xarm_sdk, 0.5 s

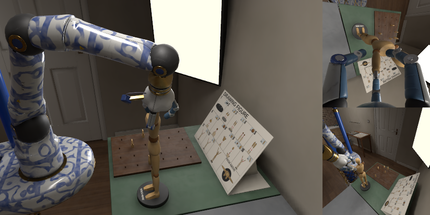R 455 -99 411, 0 47 -88, 49 77 41, 53, tips 0 -35 146, 29 17 147, -29 17 147. Base. Camera 334 -773 828, 18 85 -49, 98 -21 -2
arm.set_servo_cartesian([454.7, -99.3, 411.0, 155.3, -13.5, 153.3])
arm.set_gripper_position(314)
arm.move_thumb(0.0, -35.1, 146.5)
arm.move_index(29.3, 17.0, 146.6)
arm.move_middle(-29.4, 16.8, 146.9)
base.move(0.0, 0.0, 0.0)

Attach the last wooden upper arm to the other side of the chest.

arm.set_servo_cartesian([454.5, -110.0, 432.4, 155.3, -13.5, 153.3])
arm.set_gripper_position(331)
arm.move_thumb(0.0, -36.1, 146.4)
arm.move_index(30.9, 17.8, 146.6)
arm.move_middle(-30.9, 17.6, 146.9)
base.move(0.0, -0.2, 0.0)
